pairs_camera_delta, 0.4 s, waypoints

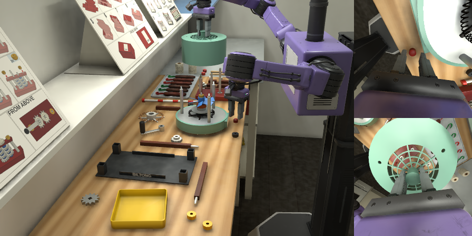R 128 -404 1820, 3 91 41, -75 -25 62, 35. L 254 -14 1641, 3 91 42, -75 -25 62, 34. Base. Camera 704, -3 -91 -41

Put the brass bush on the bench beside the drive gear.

R: position x=+1 y=-1 z=-1 grip=-10 | L: position x=-30 y=-75 z=-31 rotation rx=-0.1 ry=+0.0 rz=+0.0 | base forward=+0 left=+0 turn_left=+0.0
